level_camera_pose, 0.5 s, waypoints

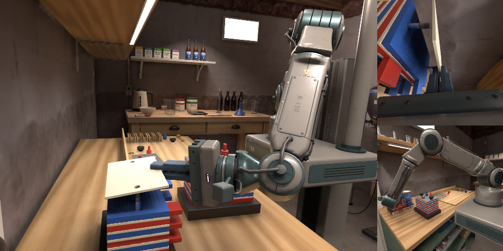R -54 166 447, -95 9 31, -10 -99 -3, 3. Base. Camera 1180, 1 17 99, 100 -4 0
R487542362405509531490401497003 B500500500

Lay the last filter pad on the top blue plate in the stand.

R486543362405509531489401497000
